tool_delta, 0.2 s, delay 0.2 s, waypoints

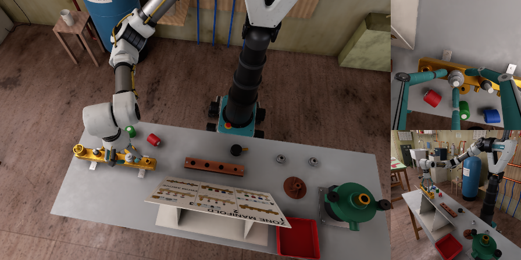R -257 855 317, 1 100 0, -89 1 45, 43, tips 0 -27 199, 24 14 200, -24 14 199. Base. Camera 947, -1 89 45, 100 2 0

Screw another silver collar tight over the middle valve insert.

R496492459500500499499t500500500i500501500m500500500 B500501500
